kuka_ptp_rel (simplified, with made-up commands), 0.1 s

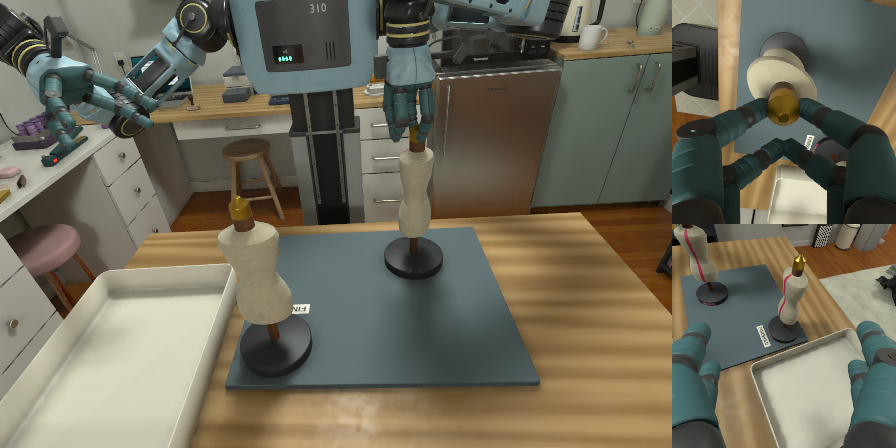R joints 26 48 8 108 -83 88 -134, 496 -256 1158, 40 75 -52, 91 -39 13, 112, tips 19 -66 131, 19 66 131, -19 66 131, -19 -66 131. L joints 87 50 -72 111 93 -105 -109, 437 186 1084, 0 0 -100, 98 18 0, 17, tips 19 16 129, 19 -17 130, -19 -5 127, -19 5 127. Torso joints 734. Base. Camera 1032 118 1322, -82 -8 -56, -4 100 -9

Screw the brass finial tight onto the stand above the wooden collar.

L: PTP_REL {A1 -0.10, A2 0.16, A3 0.13, A4 0.41, A5 0.04, A6 0.00, A7 -2.24}
L: GRIP(2.5)
